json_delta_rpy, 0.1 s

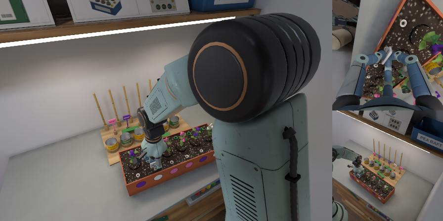R 393 33 998, 0 1 -100, 100 -8 0, 4, tips 0 -13 147, 7 5 144, -6 5 145. Base. Camera 45 169 1574, 68 -37 -63, -48 -88 0

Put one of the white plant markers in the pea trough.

{"arm": {"grip": 0.05, "thumb": {"thumb_x": 0.0, "thumb_y": -2.9, "thumb_z": 0.3}, "index": {"index_x": 2.1, "index_y": 1.2, "index_z": 0.1}, "middle": {"middle_x": -2.2, "middle_y": 1.2, "middle_z": 0.1}}}
